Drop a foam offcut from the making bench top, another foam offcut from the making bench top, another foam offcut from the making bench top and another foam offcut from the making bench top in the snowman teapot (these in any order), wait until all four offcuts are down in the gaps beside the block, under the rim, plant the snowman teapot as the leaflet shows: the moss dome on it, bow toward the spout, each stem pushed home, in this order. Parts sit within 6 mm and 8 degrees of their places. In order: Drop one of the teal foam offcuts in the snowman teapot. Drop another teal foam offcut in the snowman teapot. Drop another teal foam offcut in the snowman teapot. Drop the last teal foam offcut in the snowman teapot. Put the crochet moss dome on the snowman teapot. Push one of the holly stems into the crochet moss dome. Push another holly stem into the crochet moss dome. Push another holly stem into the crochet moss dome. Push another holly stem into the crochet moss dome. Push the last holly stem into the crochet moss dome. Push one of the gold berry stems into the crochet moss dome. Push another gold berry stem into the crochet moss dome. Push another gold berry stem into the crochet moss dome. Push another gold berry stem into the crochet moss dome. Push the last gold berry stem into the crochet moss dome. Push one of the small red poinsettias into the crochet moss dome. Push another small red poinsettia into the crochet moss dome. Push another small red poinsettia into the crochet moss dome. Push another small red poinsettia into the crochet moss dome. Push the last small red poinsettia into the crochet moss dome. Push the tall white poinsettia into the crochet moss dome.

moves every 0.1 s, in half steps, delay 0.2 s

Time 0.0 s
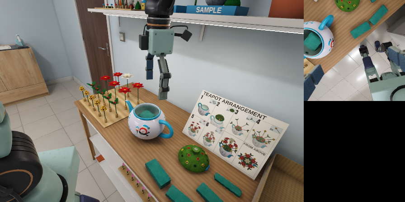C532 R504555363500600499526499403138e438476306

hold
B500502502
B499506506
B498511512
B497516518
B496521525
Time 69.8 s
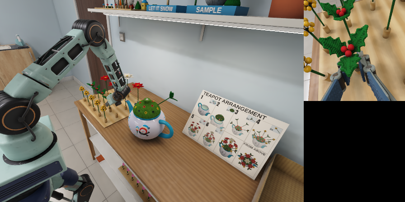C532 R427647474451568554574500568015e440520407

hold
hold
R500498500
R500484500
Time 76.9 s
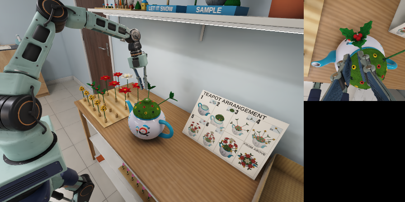C532 R489597451520597489596479481017e409505407

R381548518542454534500
R381552524542456530500
R385556534540460524500e536494481
R390562542539464522500e539512503
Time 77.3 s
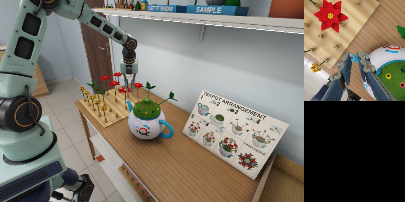C532 R466604454492598519599506512017e413492392

R396568549538466519500e548530522
R403572557539468516500e554544534
R408574566538470512500
R420572570535474509500
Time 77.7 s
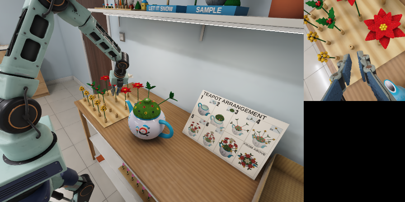C532 R442618463469586541589512543017e421494391

R432568568530478509500
R449558560525484506500
R464542544518490504500
R476528529511494502500
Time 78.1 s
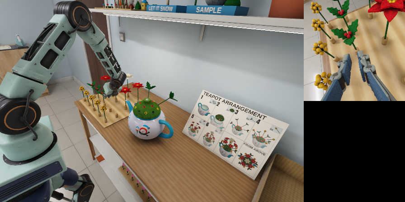C532 R424633477453571553578505563017e433508402

R490516514
R498506505503500501500
hold
hold
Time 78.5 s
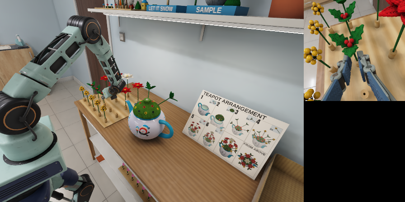C532 R418640484448565556574500568017e437517407

R497504503
R494508506
R487516513e489514517
R483522519e489518518
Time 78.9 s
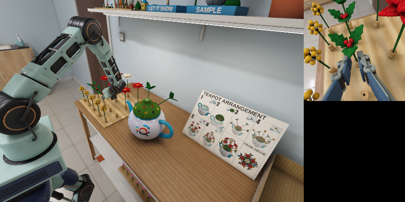C532 R418640485448564556574500568017e437518407

R479524520
R483524519
R486518515
R491512510
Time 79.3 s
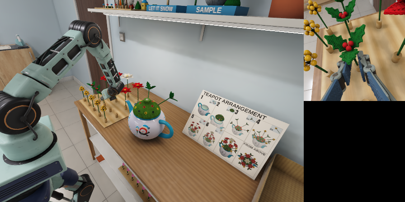C532 R415644488448564556573500568017e435522411

R495504504
hold
hold
hold
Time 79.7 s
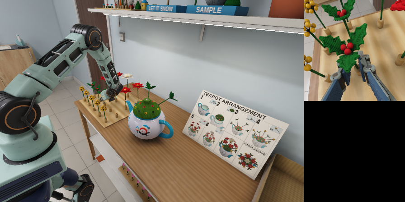C532 R413647491448564556574500568017e435525413

R500500500500500500483
hold
hold
hold
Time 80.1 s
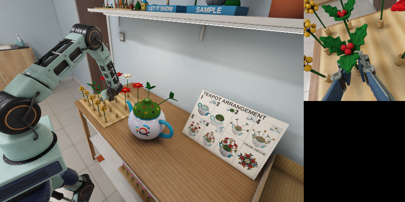C532 R413647491448564556574500568011e435524413

hold
hold
R500492500
R500476500
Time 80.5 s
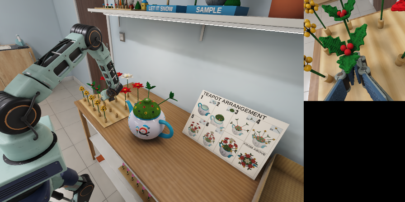C532 R413647491448564556574500568002e435524413

R500450500
R499422498
R499418498
R500434500
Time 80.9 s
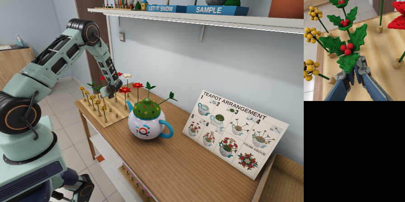C532 R413639491448564557574500567002e434520411

R501458502
hold
R500496500
hold
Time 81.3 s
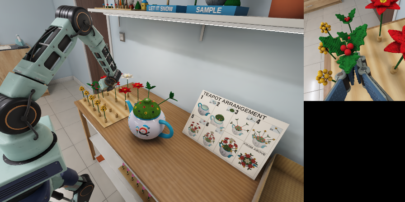C532 R413626491448564556574500568002e430510405

hold
R509494490494506502500
R522486478486514507500
R541474458476524515500e487468475
R556464442469534519500
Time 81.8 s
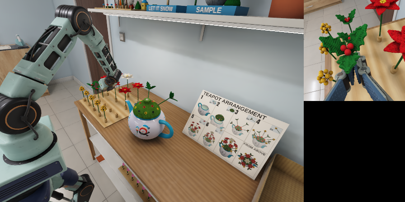C532 R413626490449565556575502566002e430509404

R569456425461542522500
R581452415455550524500
R584454412456552526500
R587458409458554525500
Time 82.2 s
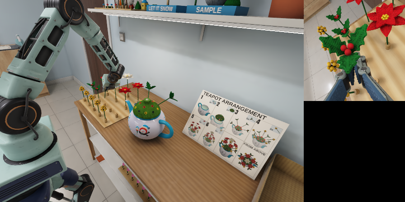C532 R425618478454571554587525542002e427500396

R589462408459554523500e484468459
R589464408463556521500e486474465
R587468409467556520500
R592470405466558518500
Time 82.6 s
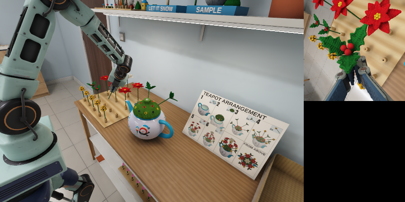C532 R444609457461579548588547493002e424491384

R594474404468560517500
R593478407472560516500
R594480406473562514500
R597484407475562513500e508498493
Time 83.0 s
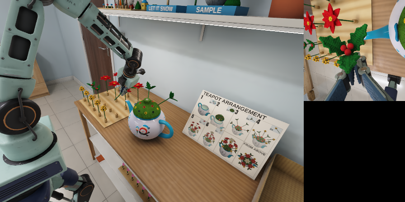C532 R463602437470585544567551446002e423486377

R597490407479566512500e513504500
R598496409480570509500e515506501
R599500413482574508500
R595506420486574507500
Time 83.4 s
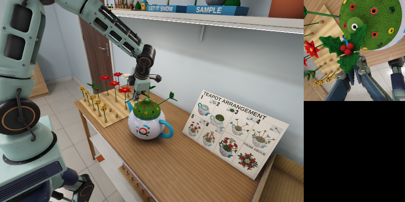C532 R483598416481590540527544414002e426486374

R589512433489578504500
R578518450491576499500
R561520468494568496500e498508520
R547520482498558494500e495508521
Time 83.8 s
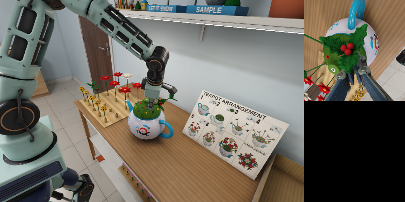C532 R504600399497593536472534410002e431488375

R529516492501542496500e493506515
R516510499501526496500e495502510
R507504502501512497500e496500506
R502502499
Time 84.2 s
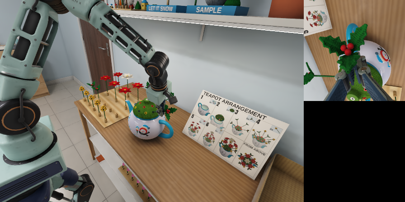C532 R514604393515594531437533430002e431490379

hold
R500500500500500500500
hold
R499500503
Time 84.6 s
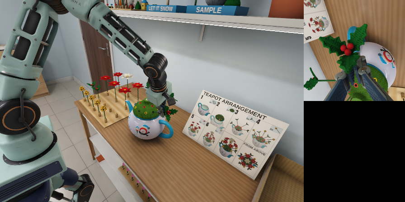C532 R515604393517593531434535433002e430490380

R494504506
R489508510497500499500
R487508513
R491506510
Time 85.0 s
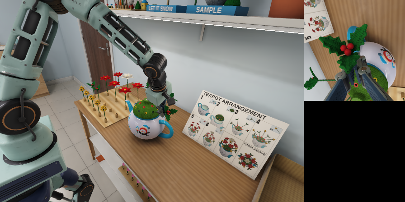C532 R515605394517593531434534433002e430490380

R496506506
R498504505
R498504505
R497502503
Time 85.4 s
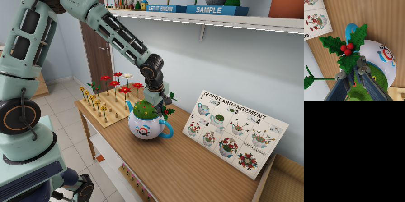C532 R513606396518594530434534433002e428490381

R497502503
R498502505
R494506508
R492510513
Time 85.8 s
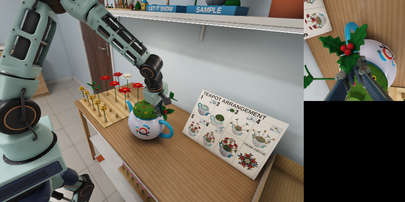C532 R512607397518594530434534433002e428490381

R491512516
R489512517
R490510514
R494508508
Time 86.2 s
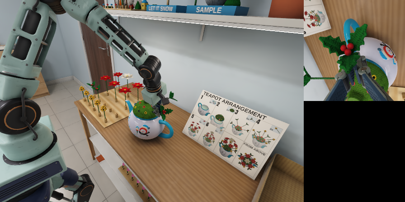C532 R511609400518594530434534433002e428490382

R497504503
hold
hold
R500500500500500500511
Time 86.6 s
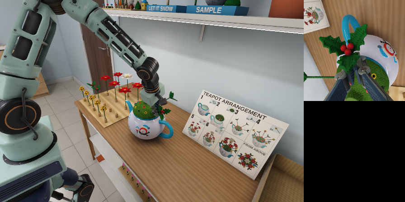C532 R509610402518594530434534433002e427491383

hold
hold
hold
R500498500
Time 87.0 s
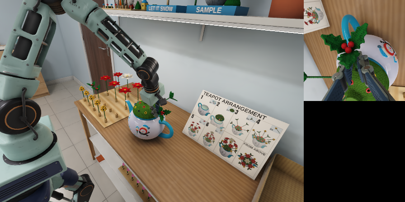C532 R509610402518594530434534433017e427491383

R499490498
R496480495
R492466490
R488454485500498500500
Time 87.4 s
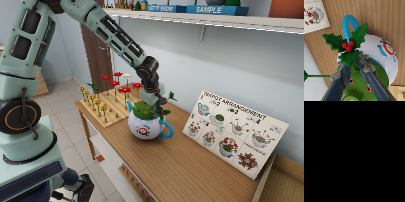C532 R509609401518594530434534433017e427490382

R482448489500488500500
R472452499498476501500
R457466517498460501500
R445484536500446500500
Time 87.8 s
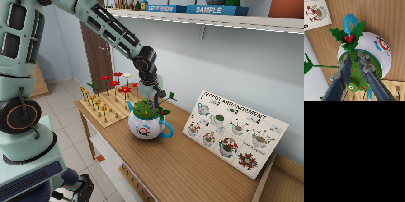C532 R506599399517594531438535429017e422486376

R432500553503434497500e493496492
R420512568504424494500
R411520579507420491500
R408524583513422489500
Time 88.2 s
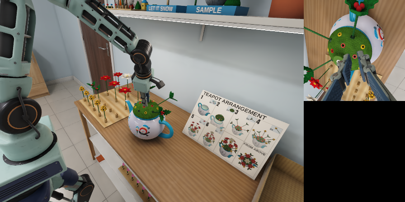C532 R493596408503593536475536410017e418483371

R408526583517426488500
R409528585518428485500
R406532590520426485500e502512529
R406534590522428484500e504516537
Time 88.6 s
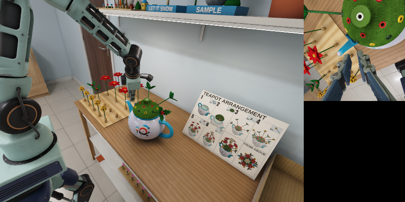C532 R473602427488590543532544416017e418483372

R406536590524432483500e507518538
R410536588528436482500e509522539
R411540590530438481500e511526545
R412542590530440481500e513532550
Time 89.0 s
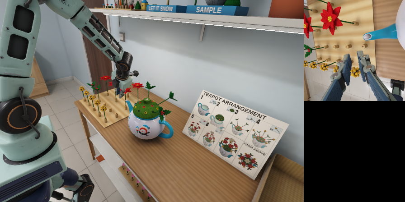C532 R452609447475585547575548454017e418486379

R414544589531442481500e515536554
R415546591533444480500e513542557
R417546590533448480500e512550559
R419550589535450479500e513556561
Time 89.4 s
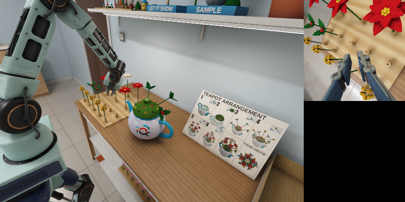C532 R433619467464578551592540503017e421493390

R423554588536452481500e511564562
R424556588536456481500
R433554580532462483500
R447544567527470486500
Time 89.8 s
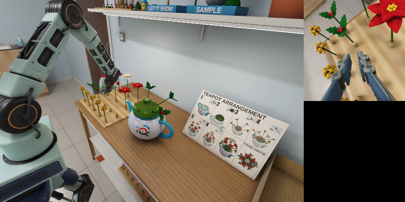C532 R415630486454570554586520547017e424505404

R462534549522478490500
R479522531514488493500
R492512513507494495500
R499504504
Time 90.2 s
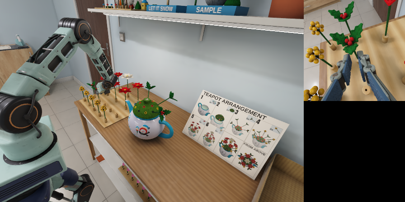C532 R404639500448565556575502567017e424519414

hold
hold
R497504503
R494508508
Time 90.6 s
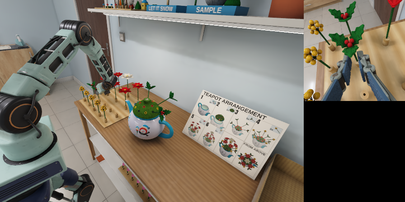C532 R404640501448564556573500568017e424521415

R488516515
R483522519
R481524519
R483524519
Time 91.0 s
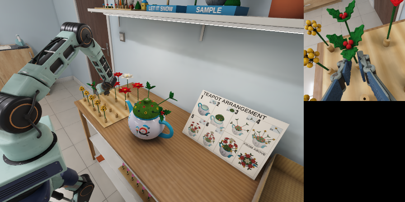C532 R402642503448564556574500568017e424523417

R487518513
R493512509
R496504506
hold
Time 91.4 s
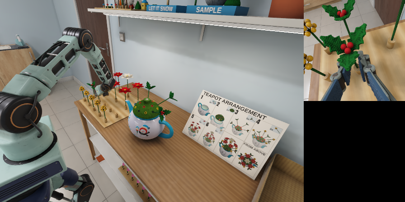C532 R399647506448564556574500568017e423528420

hold
hold
R500500500500500500483
hold
hold
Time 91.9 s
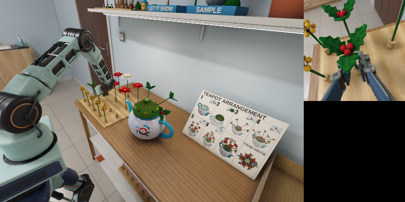C532 R398647507448564556574500568017e423529420

hold
hold
hold
R502498499
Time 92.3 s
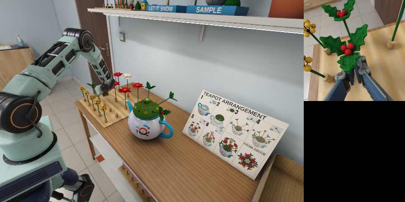C532 R398647507448564556574500568003e423529420

R502484499
R500464500
R500436500e483452481
R500416500e478440474
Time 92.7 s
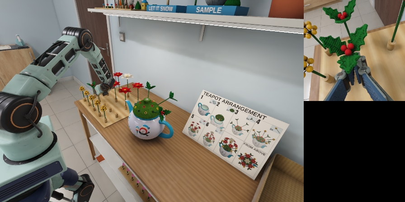C532 R398645507448564556574500568002e423528420

R499422498e482446472
R499446498e489466481
R500474500
hold
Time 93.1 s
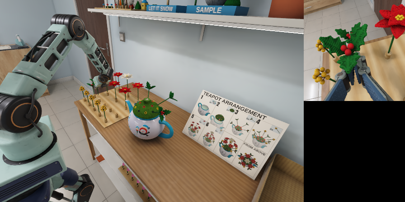C532 R398629507449565556574500567002e419517414

hold
hold
R511496490496498495500
R523490475492494488500
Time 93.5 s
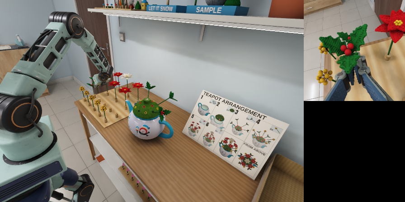C532 R398627507448565556574500568002e418514413

R539482455486486477500
R554476435479480469500
R572468416472474463500e454456471
R582466406467470461500e451464475
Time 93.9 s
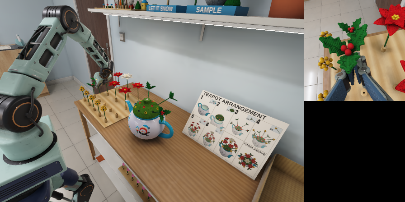C532 R405624499453575547568497573002e416510410

R587464402465468461500e461472478
R589462402464468464500e471480483
R588462400464468468500e479486488
R589464402464468470500e485492493
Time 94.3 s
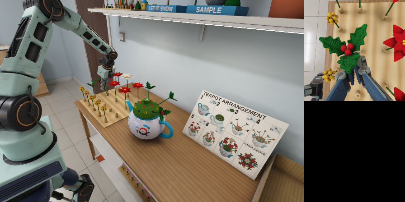C532 R423616479469593519550498587002e407501404

R591466403466470474500e492496496
R593468402464470476500
R593478407466474480500
R593484413467476484500
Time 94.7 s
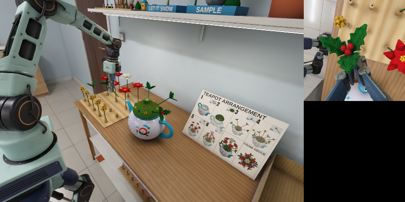C532 R442608457488599490530513594002e404498401

R583494427473482488500e511514513
R567500443480486492500e507514514
R544502463487492494500
R525504481492496496500
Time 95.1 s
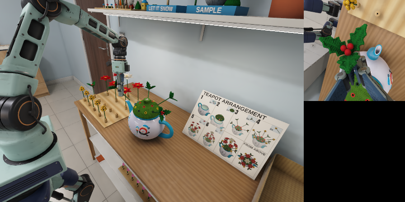C532 R460605439501595469517531594002e407499402

R513504494
R504502499
hold
hold
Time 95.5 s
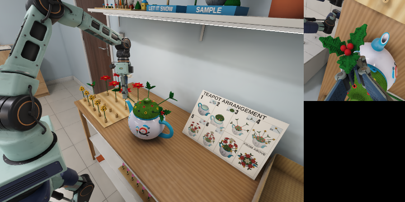C532 R465605436504593464515535592002e408501404

R502498499
R506498498
R508498497
R508500497
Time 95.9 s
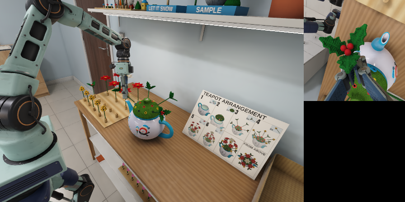C532 R465605435504593464515535593002e408501404

R508504497
R509506497
R509506497
R506504498
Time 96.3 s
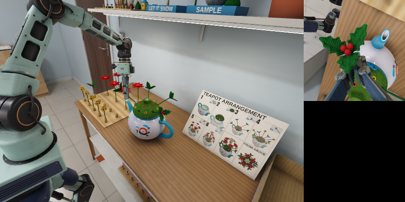C532 R467605435504593464515535593002e409501404

R504502499
R503502497
R503502497
R506504498
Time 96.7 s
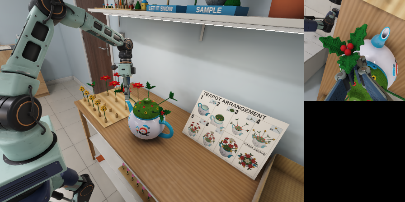C532 R468606434504593464515535593002e410502404

R509506497
R515510495
R518512492
R518512492
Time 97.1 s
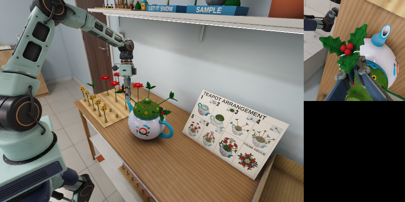C532 R470607433504593464515535592002e410502404

R515510495
R509508497
R506504498
hold
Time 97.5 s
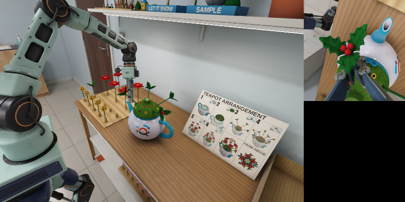C532 R474610432504593464515535593002e413503405

hold
hold
R498500501500500500511
hold
hold
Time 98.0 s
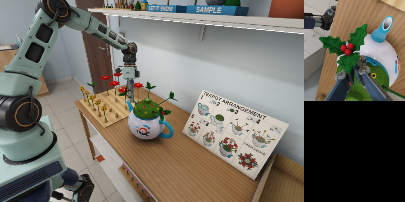C532 R474610432504593464515535593002e413504405

hold
R501494502
R499486504
R499474509
